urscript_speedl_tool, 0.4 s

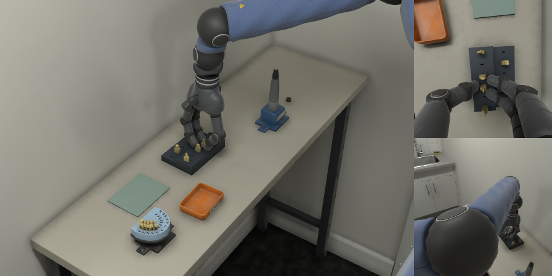R -12 1072 1358, -6 100 -5, -71 -1 70, 14, tips 0 -19 177, 15 17 178, -15 17 178. Base. Camera 1126, 0 62 79, 100 0 0

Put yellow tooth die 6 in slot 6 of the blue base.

speedl(in_tool([-0.001, 0.001, 0.001, 0.00, 0.00, 0.00]), a=5)
rq_move(243)
set_thumb([0.000, 0.010, -0.003])
set_index([0.000, -0.007, -0.001])
set_middle([0.000, -0.006, -0.001])
set_base([0.000, 0.000, 0.000])
